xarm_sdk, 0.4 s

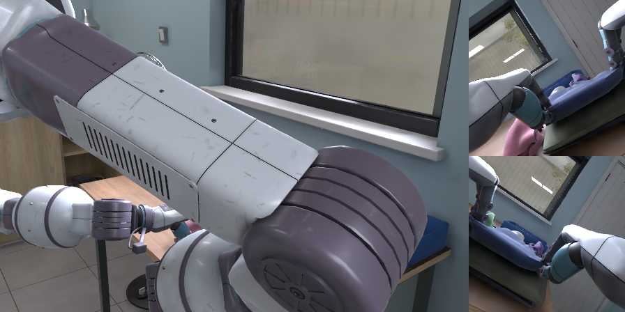R 478 -245 90, 65 3 -76, 76 4 65, 2, tips 25 39 154, 32 62 155, 6 60 154. L 486 -36 92, 64 -6 -76, -76 7 -65, 1, tips 19 -40 153, 28 -61 154, 5 -62 155. Base. Camera -48 -844 619, 56 77 -31, 81 -59 2
right.set_servo_cartesian([478.5, -245.1, 89.6, 139.8, -0.1, 92.8])
right.set_gripper_position(14)
right.move_thumb(25.3, 38.6, 154.2)
right.move_index(32.1, 62.1, 154.8)
right.move_middle(6.3, 60.0, 154.4)
left.set_servo_cartesian([486.3, -36.4, 91.5, -139.8, -0.3, -95.3])
left.set_gripper_position(8)
left.move_thumb(19.4, -40.0, 152.9)
left.move_index(28.1, -61.3, 154.4)
left.move_middle(5.5, -61.8, 154.5)
base.move(0.0, 0.0, 0.0)

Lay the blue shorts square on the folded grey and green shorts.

right.set_servo_cartesian([460.7, -245.6, 71.5, 138.4, -0.2, 93.0])
right.set_gripper_position(0)
right.move_thumb(25.2, 72.4, 142.1)
right.move_index(28.1, 42.0, 146.1)
right.move_middle(7.0, 52.7, 149.4)
left.set_servo_cartesian([469.4, -36.3, 73.9, -138.1, -0.2, -94.8])
left.set_gripper_position(0)
left.move_thumb(24.3, -69.6, 142.1)
left.move_index(28.8, -41.6, 145.3)
left.move_middle(6.6, -53.0, 149.2)
base.move(0.0, 0.2, 0.0)
